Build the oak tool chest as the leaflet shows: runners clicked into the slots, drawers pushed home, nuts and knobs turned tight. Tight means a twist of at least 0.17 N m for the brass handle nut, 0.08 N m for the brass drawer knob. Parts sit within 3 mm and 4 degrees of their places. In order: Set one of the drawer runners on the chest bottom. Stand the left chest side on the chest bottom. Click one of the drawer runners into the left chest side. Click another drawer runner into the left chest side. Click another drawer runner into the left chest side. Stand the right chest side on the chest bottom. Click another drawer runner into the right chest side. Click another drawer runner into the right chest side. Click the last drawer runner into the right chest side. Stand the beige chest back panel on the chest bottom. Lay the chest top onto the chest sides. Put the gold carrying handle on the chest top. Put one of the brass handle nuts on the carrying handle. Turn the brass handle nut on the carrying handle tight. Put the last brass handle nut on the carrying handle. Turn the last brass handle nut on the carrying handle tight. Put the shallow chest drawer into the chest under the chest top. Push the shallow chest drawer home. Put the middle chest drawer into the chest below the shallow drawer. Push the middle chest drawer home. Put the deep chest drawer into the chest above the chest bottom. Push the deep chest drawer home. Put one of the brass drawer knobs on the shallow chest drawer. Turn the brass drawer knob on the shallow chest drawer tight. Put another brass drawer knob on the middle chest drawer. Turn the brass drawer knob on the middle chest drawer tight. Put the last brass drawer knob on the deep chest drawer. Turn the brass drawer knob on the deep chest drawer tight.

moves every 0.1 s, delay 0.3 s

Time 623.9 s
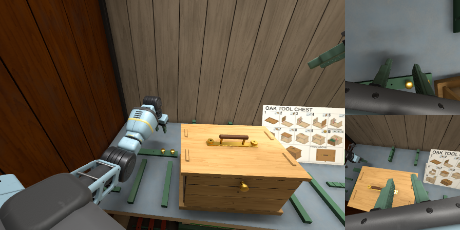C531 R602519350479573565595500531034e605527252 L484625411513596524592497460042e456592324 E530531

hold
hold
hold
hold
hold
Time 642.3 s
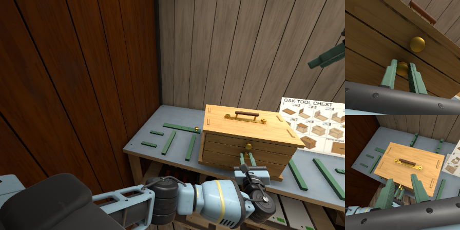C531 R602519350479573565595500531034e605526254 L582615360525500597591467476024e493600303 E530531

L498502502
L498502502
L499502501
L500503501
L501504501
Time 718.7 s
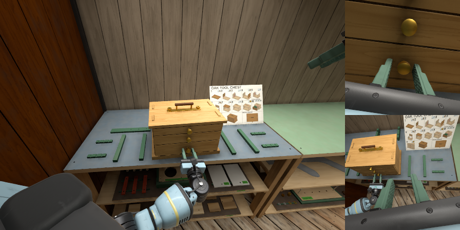C531 R602519350479573565595500531034e605527254 L521634384486497599599503514042e465625288 E530531

L500500500503500471500
L500500500501500490500
L500500500
hold
hold
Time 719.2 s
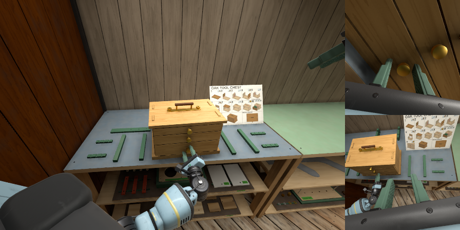C531 R602519350479573565595500531034e605527254 L521634384486501599565425510042e466626286 E530531

L501499500500500501500
L502499501501500501460
L501499501501500501460
L500500500500500500460
L500500500
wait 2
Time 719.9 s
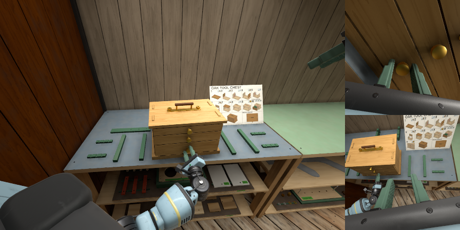C531 R602519350479573565595500531034e605527254 L521634385486500599565425509026e466626286 E530531

L500500501
L500500502
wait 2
L500500502499500504500
L500500501497500518500
L500500501496500532500
L500500502495500538500
L500500502495500539500
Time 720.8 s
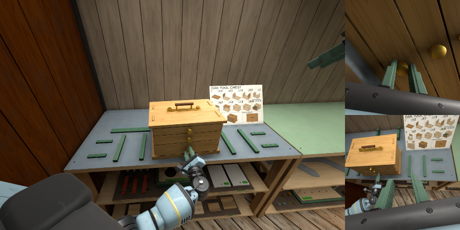C531 R602519350479573565595500531034e605527254 L521634385486500599567426510024e467626286 E530531

L499501501495500540500
L499501501495500539500
L499501501494500539500
L499501501494500539500
L499501501495500539500
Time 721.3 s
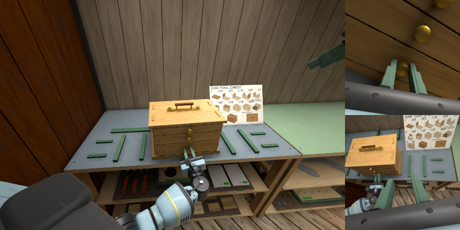C531 R602519350479573565595500531034e605527254 L522634385486500599598485514024e466625288 E530531

L499501502495500540500
L498500502494500540500
L498500501494500539500
L498500501495500539500
L499500501495500539500
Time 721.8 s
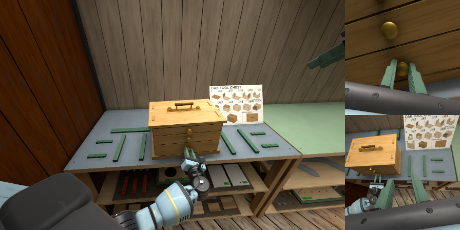C531 R602519350479573565595500531034e605527254 L522634385486500599582556512024e465625290 E530531

L499500502495500539500
L499500501495500539500
L498500501495500539500
L499499501495500539500
L499499502495500539500
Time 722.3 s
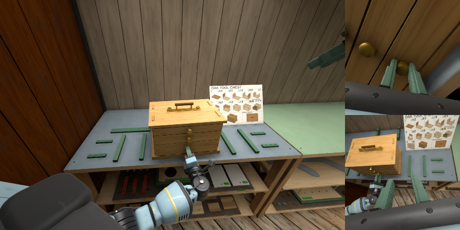C531 R602519350479573565595500531034e605527254 L522634385486500599524597503024e464624292 E530531

L499499501495500539500
L499499501495500539500
L499499501495500539500
L500498501495500539500
L500498502495500539500
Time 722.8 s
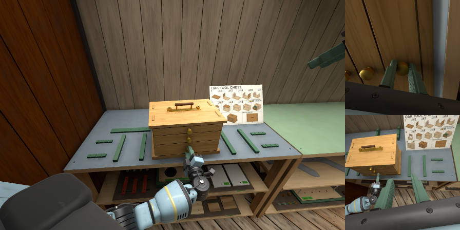C531 R602519350479573565595500531034e605527254 L522634385486501599453588493024e463623294 E530531

L500498501495501539500
L500498501495501539500
L501498501496501539500
L501498501496501539500
L501498501496501538500
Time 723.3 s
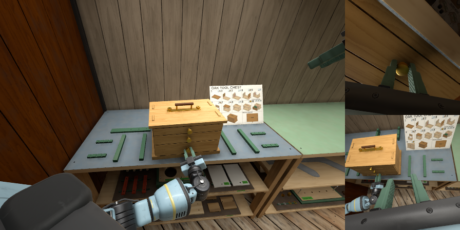C531 R602519350479573565595500531034e605527254 L521634385486501599406532486024e461622297 E530531

L501498501495501538500
L501498501495501539500
L502498501495501539500
L502498500496501539500
L501498500496501539500
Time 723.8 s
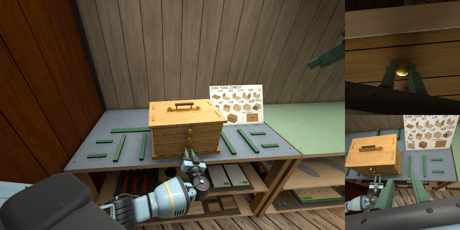C531 R602519350479573565595500531034e605527254 L521634385485501599409460487024e460620300 E530531

L501499501496501536500
L501499501497501522500
L501499501499501508500
hold
hold
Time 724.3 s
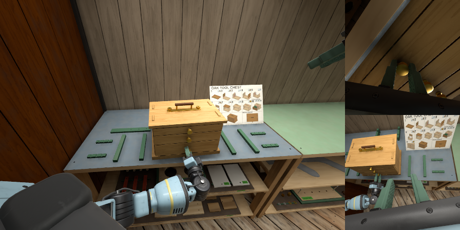C531 R602519350479573565595500531034e605527254 L521634385485500599459409494024e459618303 E530531

L500500500500500500518
hold
hold
hold
L500500500500500496500
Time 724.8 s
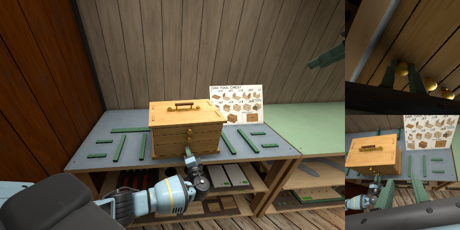C531 R602519350479573565595500531034e605527254 L521634385485500599466406495026e459618303 E530531

L501500500503500477500
L501499500506500457500
L501499500506500449500
L500499500507500448500
L500500500507499447500
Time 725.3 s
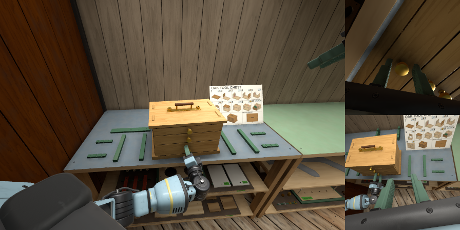C531 R602519350479573565595500531034e605527254 L521634385485501599453412493042e459618303 E530531

L500500500507500447500
L500500500507500448500
L500500500507499448500
L501500499507499447500
L500500499507500448500
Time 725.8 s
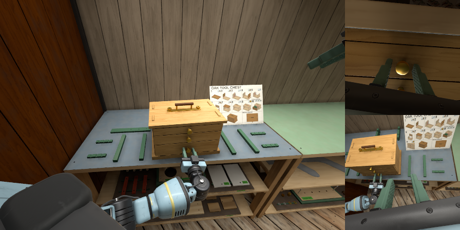C531 R602519350479573565595500531034e605527254 L521634385486501599401492486042e460621298 E530531

L500499500507500448500
L500500500507500447500
L500500500507500447500
L500500500506500447500
L500499500506499447500
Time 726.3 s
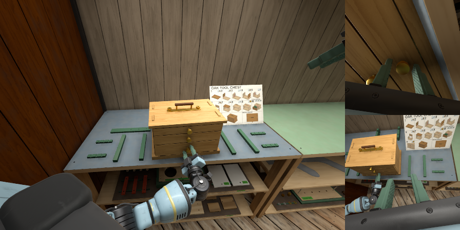C531 R602519350479573565595500531034e605527254 L522634385486500599440579492042e462623293 E530531

L500500500507499447500e503501497
L500500500507500448500
L500500500507500448500
L500500499507500447500
L500500499507500447500
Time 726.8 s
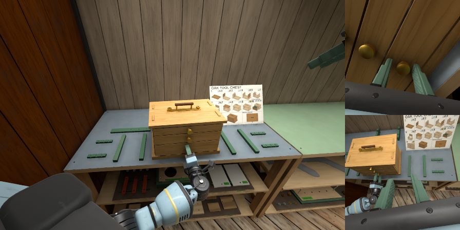C531 R602519350479573565595500531034e605527254 L522634385486500599535594505042e464624290 E530531

L500500500506499447500
L501500500506500447500
L500500500507500448500
L500500500507500448500
L500500500507499447500
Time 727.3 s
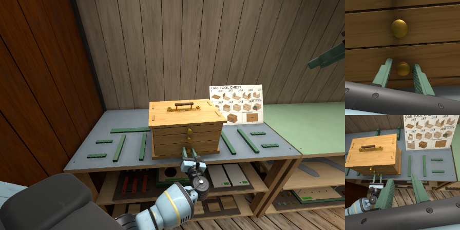C531 R602519350479573565595500531034e605527254 L522634385486500599597521514042e466625287 E530531

L500500500506500451500
L500500500504500469500
hold
hold
hold
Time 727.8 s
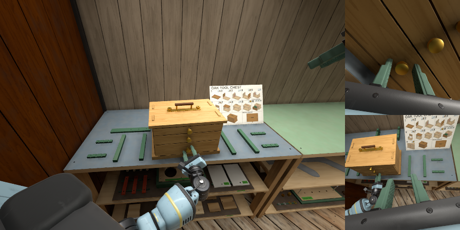C531 R602519350479573565595500531034e605527254 L522634385486501599571431511042e468626285 E530531

L500500500500500500460
L500500500500500500460
L500500500500500500460
hold
hold
L500499501
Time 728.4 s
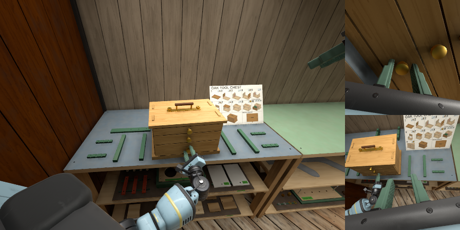C531 R602519350479573565595500531034e605527254 L522634385486501599564424510027e468626284 E530531

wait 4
L500499502499500509500
L500499501497500524500
L500499501496500535500
L500500501495500539500
L500500502495501539500
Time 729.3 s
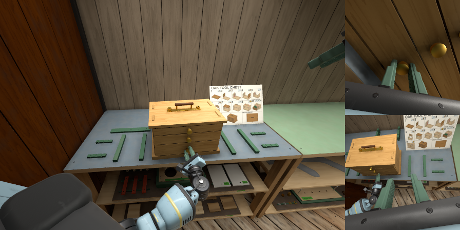C531 R602519350479573565595500531034e605527254 L522634385486501599572431511024e468626285 E530531

L500500501495501539500
L500500501495500539500
L500500501495500539500
L500500501495500539500
L500500501495500539500
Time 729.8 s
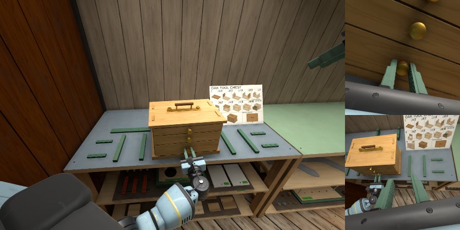C531 R602519350479573565595500531034e605527254 L522634385486500599599497514024e467626286 E530531

L500500501495500539500
L500500501495500539500
L500500501495500539500
L500500501495500539500
L500499501495500539500
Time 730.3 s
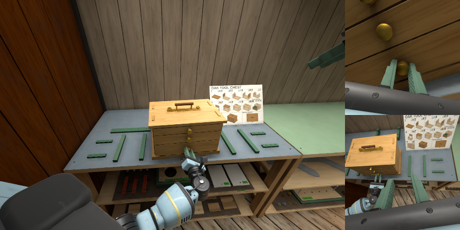C531 R602519350479573565595500531034e605527254 L522634385486500599575565511024e466625287 E530531

L500499501494500539500
L500499501494501539500
L500499501495501539500
L500499501496500539500
L500499501496500538500
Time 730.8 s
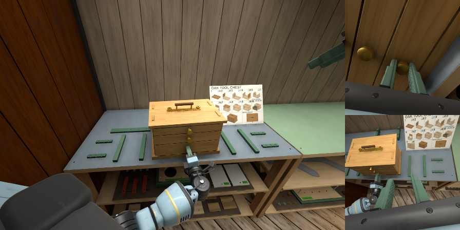C531 R602519350479573565595500531034e605527254 L522634385486501599512599501024e465625289 E530531

L500499501495501538500
L500499501495501539500
L500499501496500539500
L500499501496500539500
L500499501495501539500
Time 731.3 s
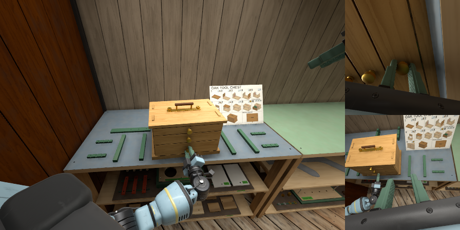C531 R602519350479573565595500531034e605526254 L522634385486501599443581491024e464624291 E530531

L500498501495501539500
L501498501495500539500
L501498501496500539500
L501499501495501538500
L501499501495501538500
